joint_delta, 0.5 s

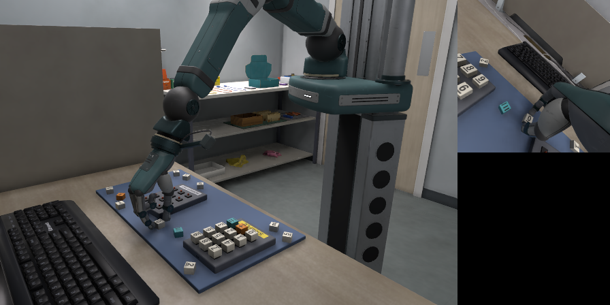R joints -33 61 82 8 6, 592 370 27, -14 -2 -99, 87 47 -13, 10, tips 15 29 125, 16 64 125, 6 44 71. Torso joints 638. Camera 586 1008 365, -21 -93 -30, -98 22 0

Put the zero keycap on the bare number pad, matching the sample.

R493502492507400505t500497500i499504500m500500503
